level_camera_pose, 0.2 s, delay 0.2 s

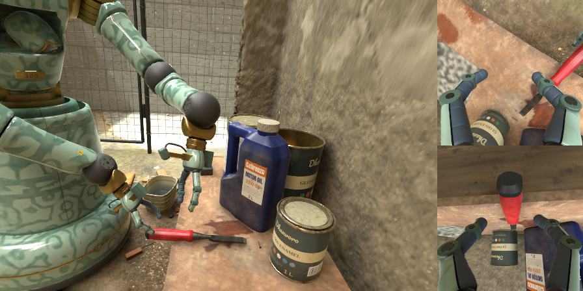R -125 370 435, 66 75 -5, 3 4 100, 45, tips 0 -28 96, 0 28 97. L -44 251 356, -12 91 -41, -47 31 83, 43, tips 0 27 97, 0 -27 97. Camera 413, 2 36 93, 100 -6 0
R469593359566575495503504600045t500500500i500500500 L489563339488591459453531583043t500500500i500500500

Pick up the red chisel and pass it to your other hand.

R471595359566575495504503600036t500505500i500495500 Li500499500
